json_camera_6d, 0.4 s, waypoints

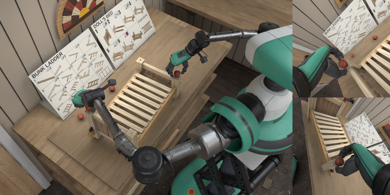R 156 -124 1439, 1 58 82, -98 16 -10, 40, tips 15 19 125, 23 74 126, 6 74 125, -10 41 63, -22 39 56. L -251 39 1248, 1 57 82, 70 58 -41, 40, tips 15 -20 124, 24 -74 126, 6 -74 126, -10 -41 62, -21 -40 57. Base. Camera 1320, 0 -58 -82
{"right": {"position": [0.156, -0.124, 1.439], "rotation": [0.187, 0.801, -0.569, -0.982, 0.159, -0.100], "gripper": 0.040, "thumb": [0.015, 0.019, 0.125], "index": [0.023, 0.074, 0.126], "middle": [0.006, 0.074, 0.125], "ring": [-0.010, 0.041, 0.063], "little": [-0.022, 0.039, 0.056]}, "left": {"position": [-0.251, 0.039, 1.248], "rotation": [0.710, -0.581, 0.398, 0.704, 0.577, -0.414], "gripper": 0.040, "thumb": [0.015, -0.020, 0.124], "index": [0.024, -0.074, 0.126], "middle": [0.006, -0.074, 0.126], "ring": [-0.010, -0.041, 0.062], "little": [-0.021, -0.040, 0.057]}, "base": [0.000, 0.000, 0.000]}

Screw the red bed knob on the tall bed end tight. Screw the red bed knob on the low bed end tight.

{"right": {"position": [0.156, -0.124, 1.438], "rotation": [0.816, 0.467, -0.340, -0.578, 0.667, -0.470], "gripper": 0.039, "thumb": [0.015, 0.019, 0.125], "index": [0.023, 0.074, 0.126], "middle": [0.006, 0.074, 0.125], "ring": [-0.010, 0.041, 0.065], "little": [-0.021, 0.038, 0.059]}, "left": {"position": [-0.251, 0.039, 1.248], "rotation": [-0.023, -0.818, 0.575, 1.000, -0.025, 0.005], "gripper": 0.040, "thumb": [0.015, -0.019, 0.124], "index": [0.023, -0.075, 0.126], "middle": [0.007, -0.074, 0.126], "ring": [-0.010, -0.040, 0.066], "little": [-0.022, -0.039, 0.059]}, "base": [0.000, 0.000, 0.000]}
